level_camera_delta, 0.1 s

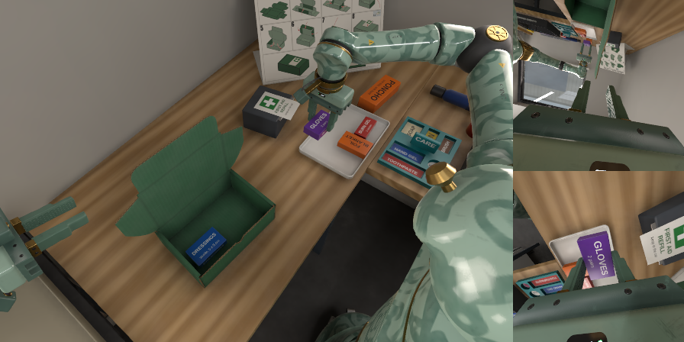R 153 606 573, 0 100 1, -76 -1 65, 47. L -301 443 231, 67 24 70, -73 1 69, 30. Base. Camera 724, -2 82 57, 100 2 0

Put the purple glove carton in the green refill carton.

R459498454499502501495 L500500500 B500500500
